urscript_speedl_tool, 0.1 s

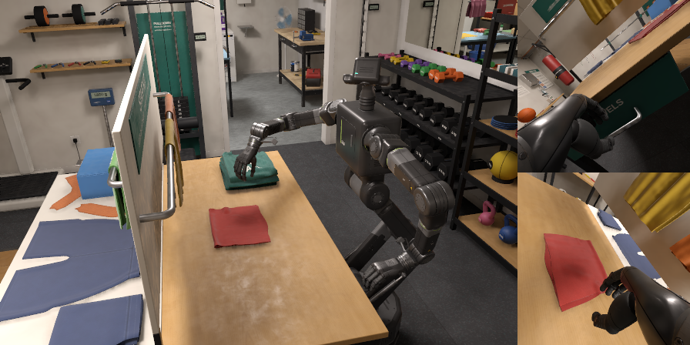R -81 883 1748, -5 100 -5, -62 -7 -78, 41, tips 15 19 124, 21 75 125, 4 74 125, -13 75 122, -27 77 109. L 384 1086 1218, -42 90 -8, 88 43 18, 31, tips 15 -24 124, 21 -70 126, 4 -70 125, -12 -71 122, -27 -73 109. Base. Camera 1837, -2 44 90, 100 3 0

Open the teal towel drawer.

speedl(in_tool([0.000, 0.000, 0.000, 0.00, 0.00, 0.00]), a=5) # right
rq_move(148) # right
set_thumb([0.000, 0.000, 0.000]) # right
set_index([0.000, 0.000, 0.000]) # right
set_middle([0.000, 0.000, 0.000]) # right
set_ring([0.000, 0.000, 0.000]) # right
set_little([0.000, 0.000, 0.000]) # right
speedl(in_tool([0.002, -0.002, 0.085, 0.00, 0.00, 0.00]), a=5) # left
rq_move(172) # left
set_thumb([0.000, 0.000, 0.000]) # left
set_index([0.000, 0.000, 0.000]) # left
set_middle([0.000, 0.000, 0.000]) # left
set_ring([0.000, 0.000, 0.000]) # left
set_little([0.000, 0.000, 0.000]) # left
set_base([0.000, 0.000, 0.00])
